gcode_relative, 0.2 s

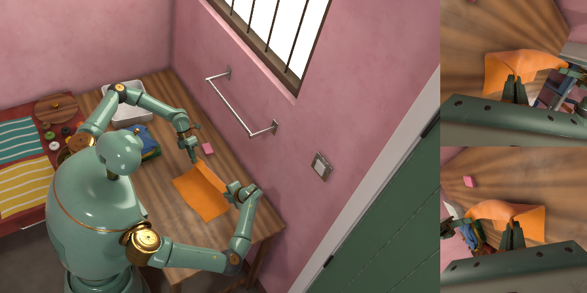R 575 -111 112, -3 61 -79, 7 -79 -61, 3. L 551 121 109, 4 -61 -79, 3 -79 61, 3. Base. Camera -169 -821 1672, 43 47 -77, 82 -56 12

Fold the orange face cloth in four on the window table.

T1 G91 G1 X-13.6 Y-1.5 Z-1.7 A0.1 B-1.5 C0.1 S0.0
T2 G91 G1 X-13.5 Y-2.3 Z-1.9 A0.1 B-1.5 C0.0 S0.0
